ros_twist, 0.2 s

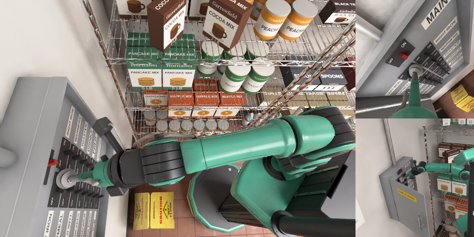R 476 534 1493, 57 58 -58, 22 -79 -57, 40. Camera 267 427 1976, 25 -35 -90, -73 -68 6

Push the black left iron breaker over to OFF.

twist: {linear: {x: -0.009, y: -0.021, z: 0.002}, angular: {x: 0.00, y: 0.00, z: 0.00}}
gripper: {position: 0.040}
